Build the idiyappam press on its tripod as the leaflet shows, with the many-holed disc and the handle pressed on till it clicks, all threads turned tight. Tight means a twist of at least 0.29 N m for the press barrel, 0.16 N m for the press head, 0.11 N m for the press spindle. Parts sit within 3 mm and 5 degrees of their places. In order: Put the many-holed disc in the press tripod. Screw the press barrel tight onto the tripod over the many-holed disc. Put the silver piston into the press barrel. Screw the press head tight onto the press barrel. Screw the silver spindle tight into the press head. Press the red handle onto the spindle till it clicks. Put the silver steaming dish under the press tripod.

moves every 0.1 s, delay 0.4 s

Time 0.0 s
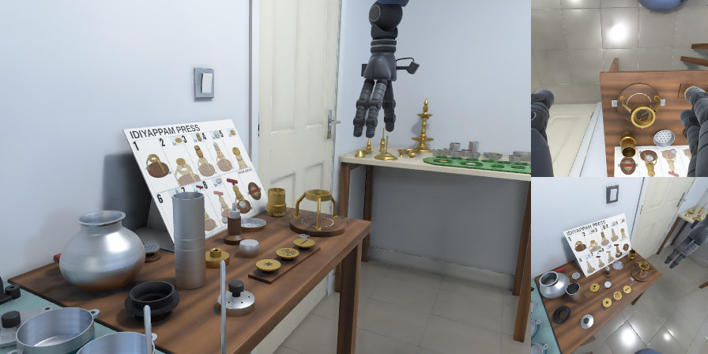C513 R571524503500600500442500418152t500408677i515590678m485590678e675414523

R500499498
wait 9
B503503500
B512512500
B523523500
R495499498 B531532500
B536538500
B537538501
B534535501
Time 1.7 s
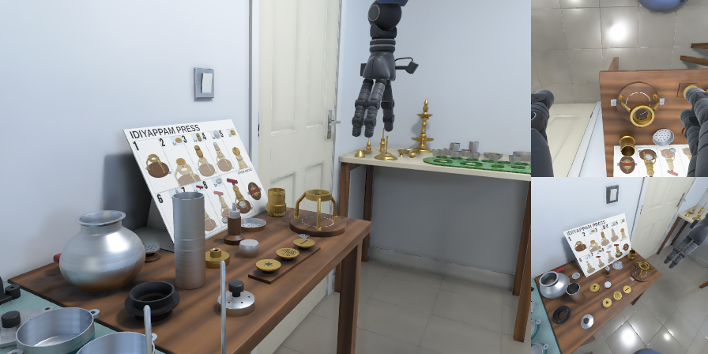C513 R569524502499600500442499418152t500408677i515590678m485590678e672414523

B527527500
B518517500
hold
hold
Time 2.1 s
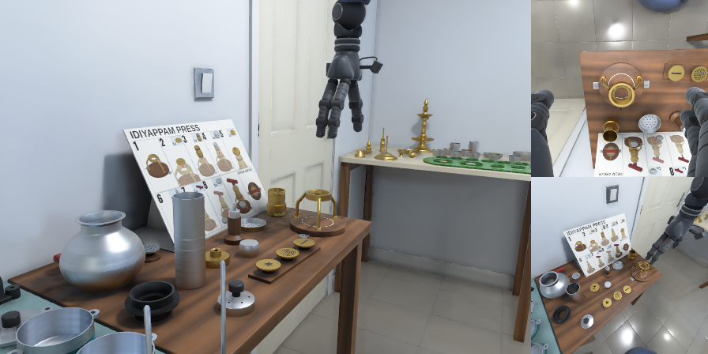C513 R545524498500600500442500418152t500408677i515590678m485590678e650414519

hold
hold
hold
hold
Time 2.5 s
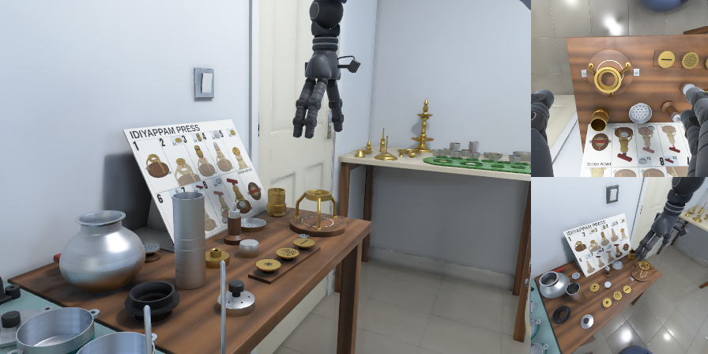C513 R535524496500600500442500418152t500408677i515590678m485590678e641415517

hold
hold
R497504491500494500500t500506500i500494500m500494500
R492512483500487500500t500512500i500488500m500488500
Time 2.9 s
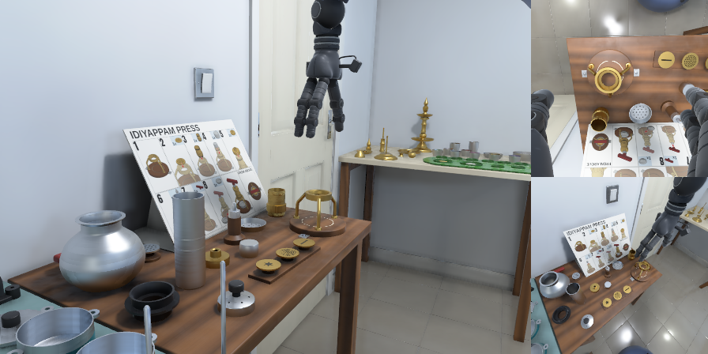C513 R535524496500600500442500418152t500408677i515590678m485590678e640414517

R487522474500481500500t500511500i500489500m500489500
R484529466500476500500t500509499i500490499m500490499e470504502
R482534462500473500500t500507499i500490499m500490499e464504501
R482536460500472501500t500506500i500489500m500489500e460507500
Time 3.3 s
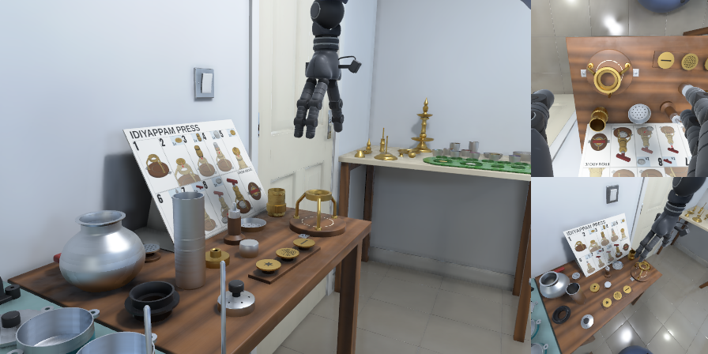C513 R535525495500600499445499416152t500410677i515589678m485589678e639414517

R482536460500472501500t500506500i500488500m500488500e459510500
R481536459499472501500t500507500i500488500m500488500e456512499
R481536460499473501500t500508500i500488500m500488500e454513498
R482536460499473501500t500508500i500488500m500488500e452515496
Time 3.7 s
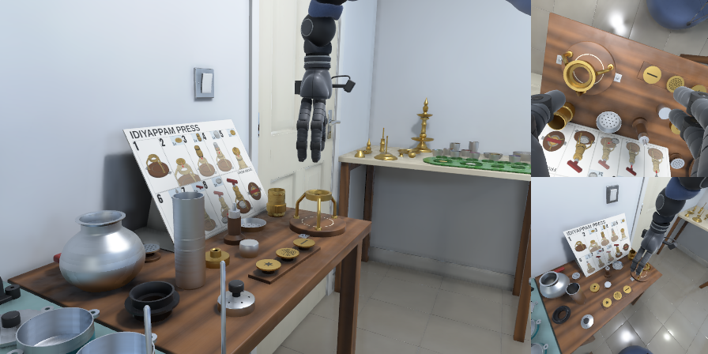C513 R528540480501600500482500402124t500425676i515571678m485571678e620415516

R482535460499473501500t500508500i500488500m500488500e453516494
R483534463500474501500t500509500i500488495m500488495e454517492
R486527471500478501500t500510500i500488490m500488490e464515493
R490519479499484501500t500510500i500493493m500493493e475513496
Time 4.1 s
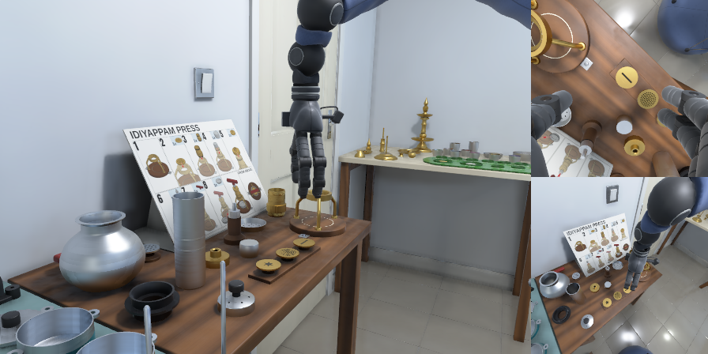C513 R521554465501600500519500402104t500432677i515559678m485559678e603418514

R496509489499492501500t500509500i500496493m500496493
R499502496t500512492
Rt500512488
Rt500510499i500494498m500494498
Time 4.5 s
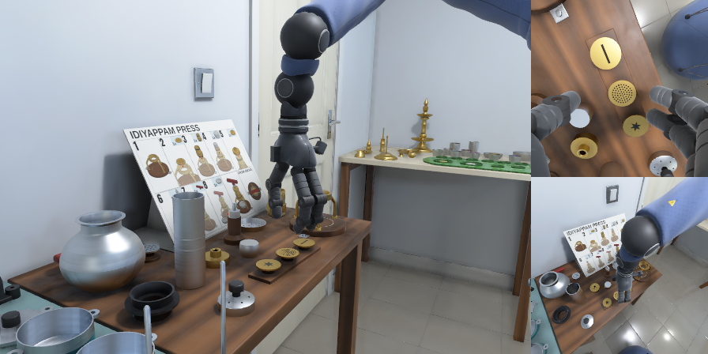C513 R514569449501600500554500416078t500442677i515543673m485543673e583424508

Rt500499501i500500499m500500499
Rt500501497
R500498498t500508495i500496499m500496499
Rt500500497i500501501m500501501
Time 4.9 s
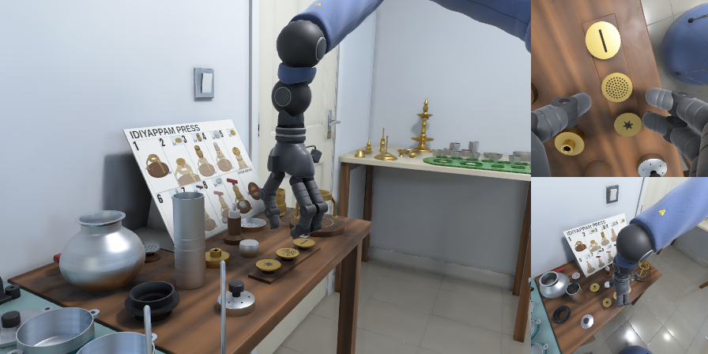C513 R513572447500600500560500420059t500457670i515538666m485538666e580425508

R500498498t500498498i500502501m500502501
R500498498t500496498
hold
hold
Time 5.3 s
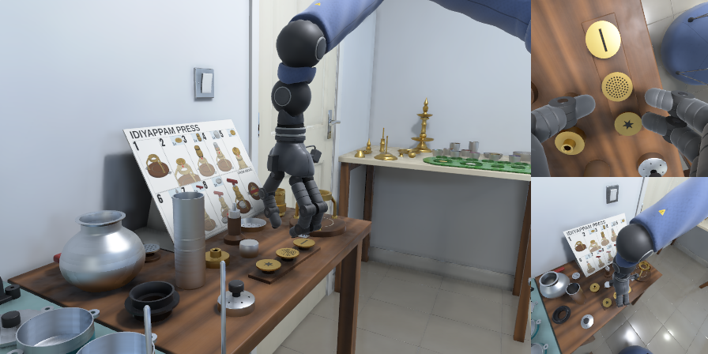C513 R513571446500600499560500420052t500462667i515537665m485537665e580425508

R501516501
R502532503e491534512
R501532503e494541517
R501522501e497531513
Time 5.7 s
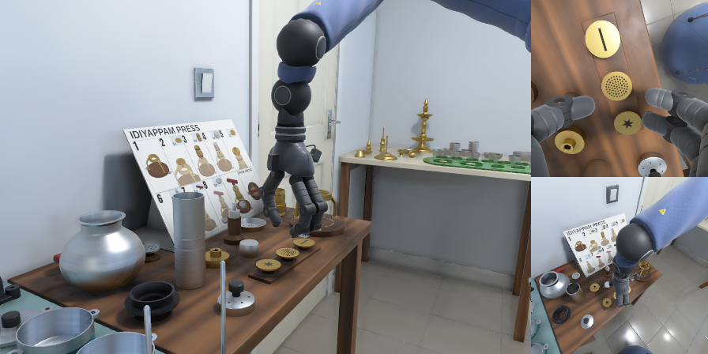C513 R513571446500600499560500420055t500460665i515538666m485538666e580425508

R501514499
R500508498t500502497i500496494m500496494
R500504498t500506494i500495494m500495494
R500502499
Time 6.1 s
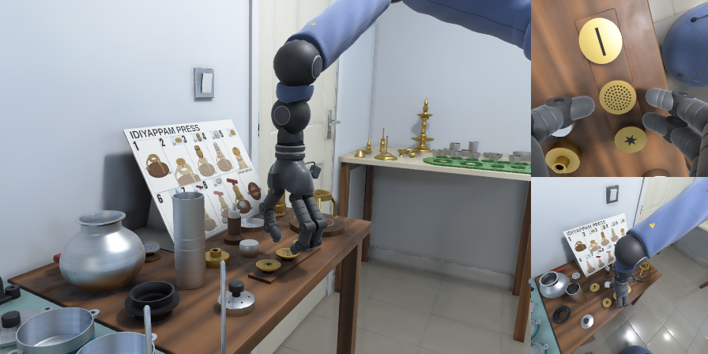C513 R513582448500600499560499420056t500460665i515538666m485538666e577436512

Rt500503496i500496498m500496498
R500499499t500500499i500496499m500496499
Rt500501500i500495500m500495500
Ri500495500m500495500
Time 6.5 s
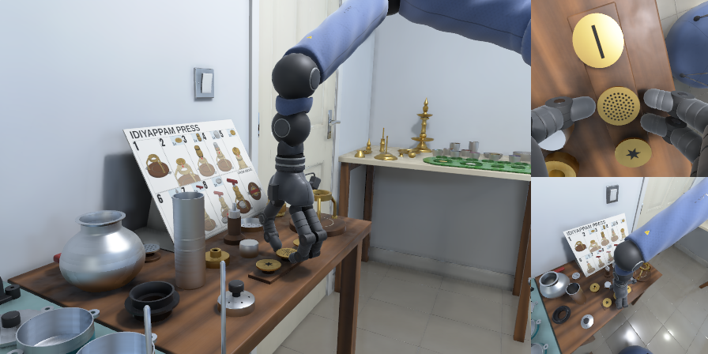C513 R513586448500600499560500420049t500463662i515535662m485535662e575441513

Rt500503500i500495500m500495500
Rt500506500i500495500m500499500
Rt500502500i500499500
Rt500504499i500498499m500497499
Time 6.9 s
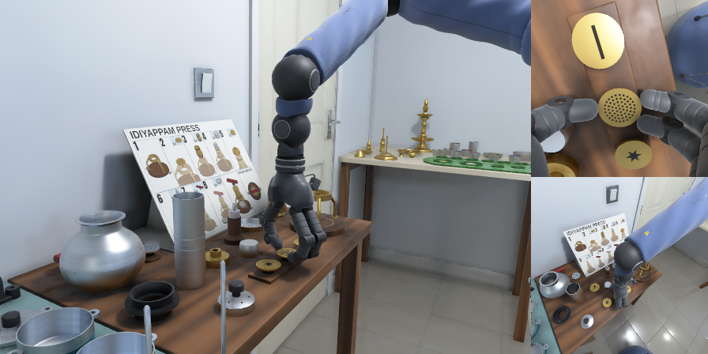C513 R513587448500600499560500420042t500466658i515530660m485530660e575441513

hold
R500498499t500504498i500497498
R501489499500499500500m500496499
R502479501500498500500i500497499
R506470512500492500500
R511467524501484500500e535478505
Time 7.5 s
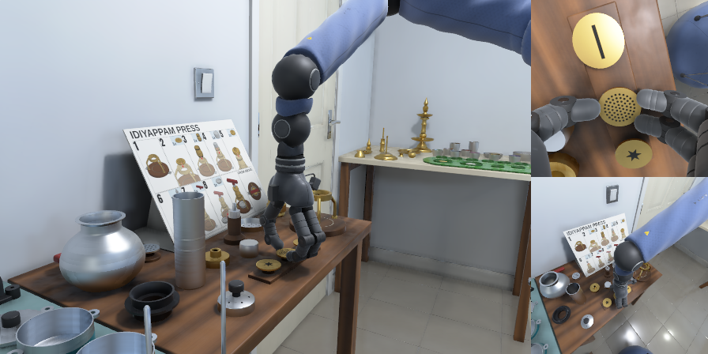C513 R513587448500600499560500420037t500468659i515527660m485528660e575441513

R517469537500478500500e546479508
R521474546500476499500e552485512
R522477551500475500500e554491512
R522479552501475500500e552493510
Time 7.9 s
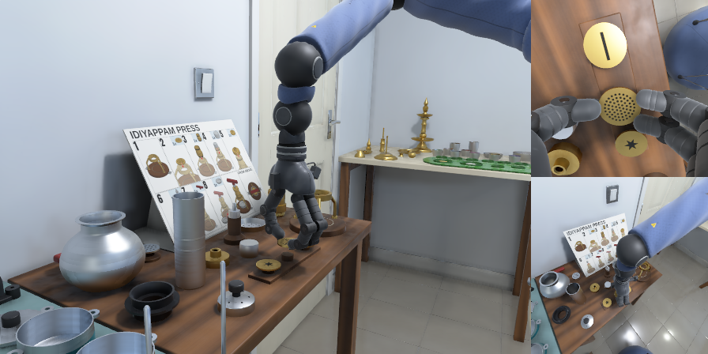C513 R515577452499600499567500426036t500468658i515527660m485527660e585433515

R522480551501475500500e549494507
R522480551501475499500e547499507
R522479549501474499500e549519515
R520480547501475500500e546530517
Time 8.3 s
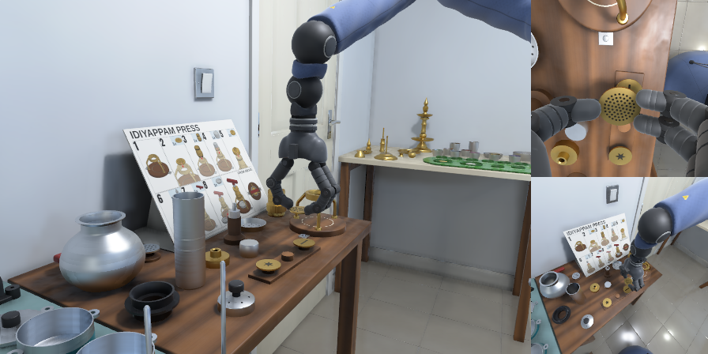C513 R523566473499600499589500455036t500468658i515527660m485527660e609427520

R517486537501481500500e532520510
R511491524501487499500
R504494511502493499500
hold
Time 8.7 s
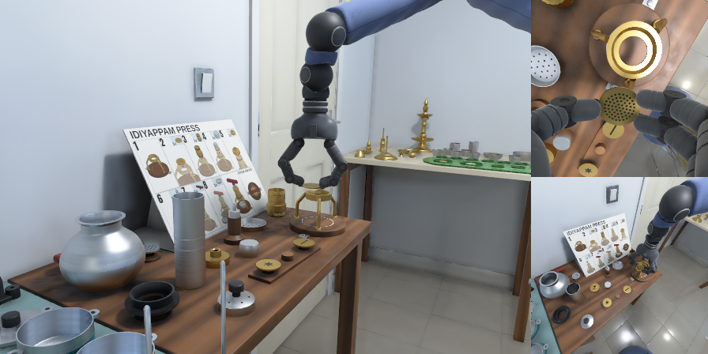C513 R532558496499600499600501493036t500468658i515526660m485527660e631433527

R500498498
hold
R501498499500500500500
hold
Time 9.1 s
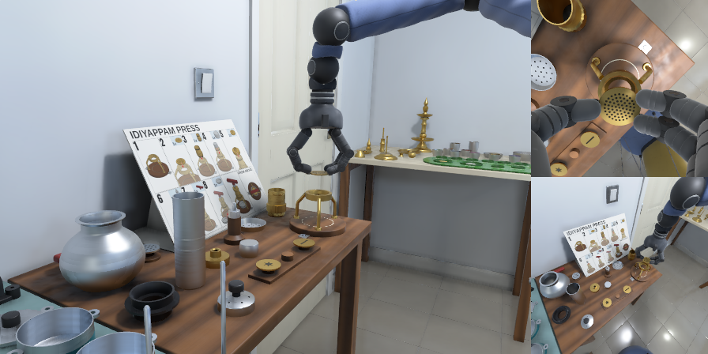C513 R536555506500600499600500509036t500468658i515526660m485527660e636434527

R500503498
R500512496
R500518496
R500520497
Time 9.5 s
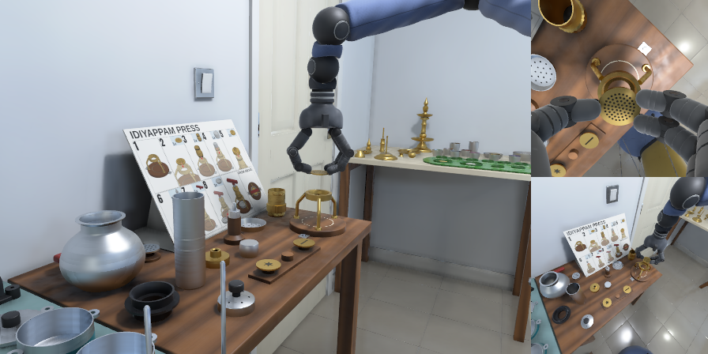C513 R536555506500600500600500509036t500468658i515526660m485527660e636434527

R501516498
R501510498
R500506498t500502500i500499500m500498500e501511504
R500503499t500499500i500499500m500499500
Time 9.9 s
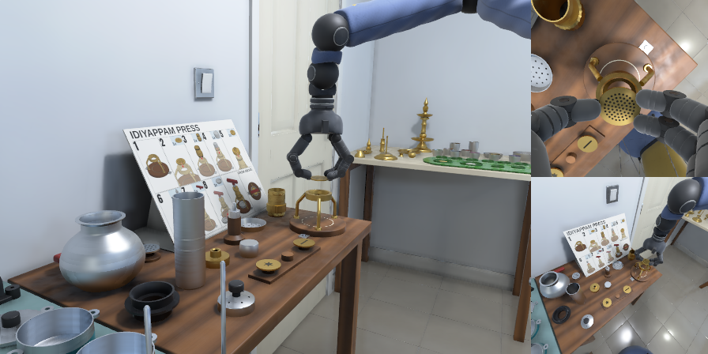C513 R536560505500600500600500510036t500468658i515526660m485527660e635436528

Rt500498500i500502500m500502500
R500498499t500497500i500503500m500503500
R500497498t500496500i500505500m500505500
Rt500495503i500508502m500508502
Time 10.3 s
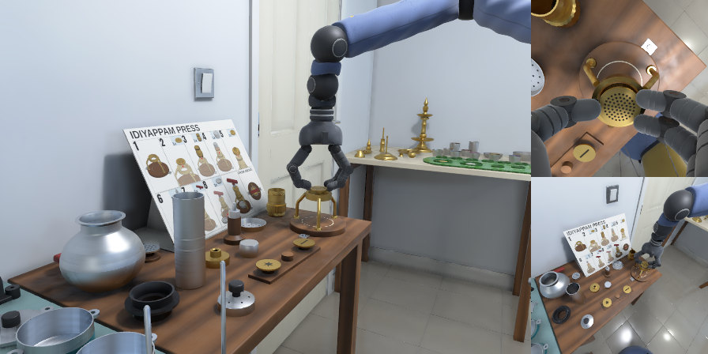C513 R536566505500600500600500510036t500468659i515526660m485527660e633440530

R501497498t500497502
R501497499
R500494499i500502501
R500489499
